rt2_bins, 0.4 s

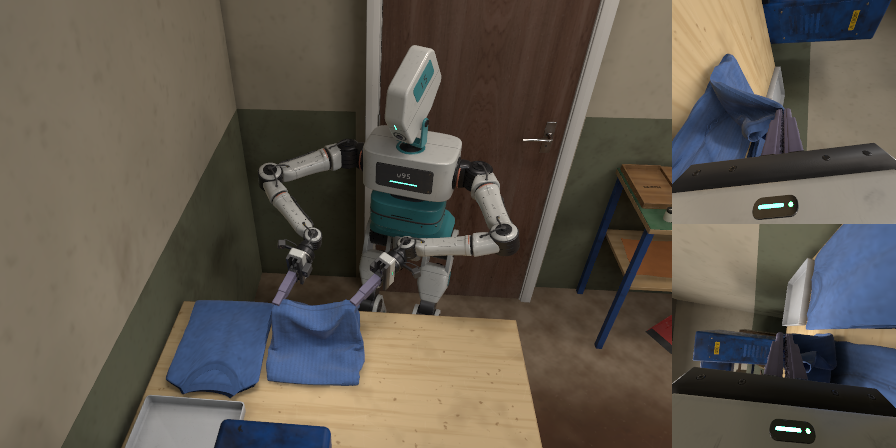R 698 -238 170, 98 -5 -21, -21 -6 -97, 4. L 628 -12 182, 91 -37 -18, 22 6 97, 3. Base. Camera 1670 354 1387, -72 -29 -63, -35 93 -3

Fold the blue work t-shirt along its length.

0 129 128 133 127 129 128 251 131 129 132 128 129 128 255 128 128 128
